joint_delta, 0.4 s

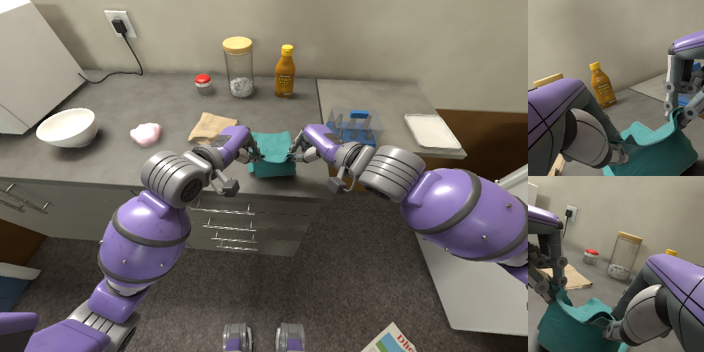R joints 44 53 -43 132 21 -44 58, 462 -72 992, 30 45 -84, 86 24 44, 0, tips 15 38 125, 17 52 126, 7 45 63, -10 43 55. L joints 27 17 -23 133 16 -64 26, 459 19 992, 33 -43 -84, -88 19 -44, 0, tips 15 -38 126, 17 -51 126, 6 -45 63, -10 -43 56. Torso joints 471. Base. Head 0 54. Camera 139 0 1350, 58 0 -81, 0 -100 0

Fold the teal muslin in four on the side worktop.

R623473467419675443450500t503525490i503477490m500500500r500500500 L608481515427578391521500t503474490i504522490m500500500r500500500 B500500500 E500500
